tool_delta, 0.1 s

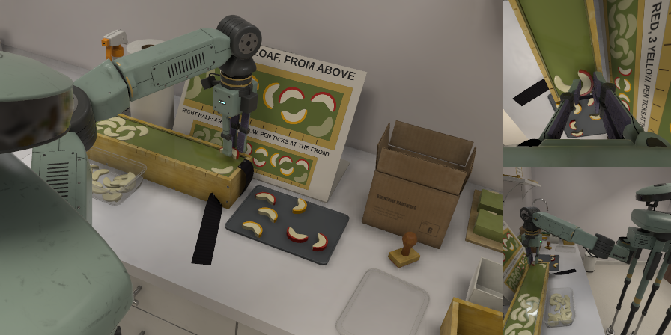R 4 611 964, 1 100 0, 60 0 80, 20. Base. Camera 723, 4 57 82, 100 -8 0

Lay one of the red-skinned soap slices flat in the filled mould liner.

R501500512500501500495 B500500500
